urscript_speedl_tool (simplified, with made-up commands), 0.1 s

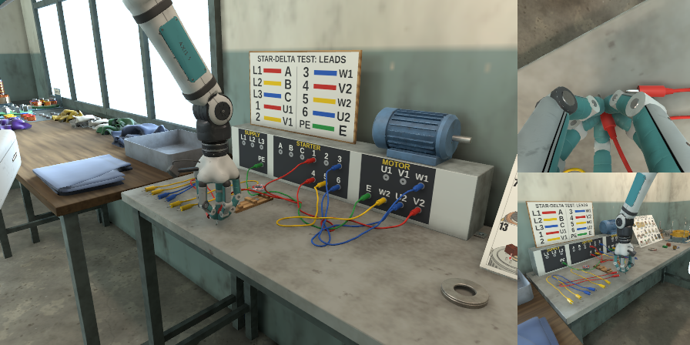R -102 374 844, 0 100 1, 60 -1 80, 11, tips 0 -11 143, 10 -3 146, 10 11 144, -10 11 144, -10 -3 146. Camera 403, 0 31 95, 100 1 0

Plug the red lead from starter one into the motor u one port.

speedl(in_tool([0.000, 0.000, 0.000, 0.00, 0.00, 0.00]), a=5)
rq_move(254)
set_thumb([0.000, 0.040, -0.030])
set_index([-0.040, 0.010, -0.050])
set_middle([-0.030, -0.040, -0.050])
set_ring([0.030, -0.040, -0.050])
set_little([0.040, 0.010, -0.060])
